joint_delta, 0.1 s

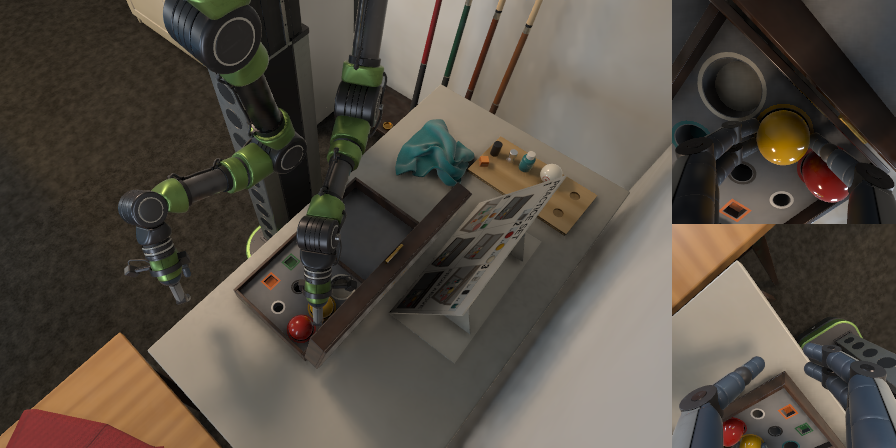R joints 95 -17 129 36 -92 123, 122 -513 132, 0 0 -100, -87 50 0, 42, tips 0 -30 145, 12 29 146, -12 29 146. L joints -63 26 64 -9 -50 -165, 367 -318 47, 0 0 -100, 61 -79 1, 51, tips 0 34 145, 12 -34 146, -12 -33 146. Torso joints 691. Base. Camera 683 -572 1120, -35 36 -86, 74 67 -3

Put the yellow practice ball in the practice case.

R500500500500500500501t500499500i500500500m500500500 L499498502499501501503t500502500i500498500m500498500 B500500500
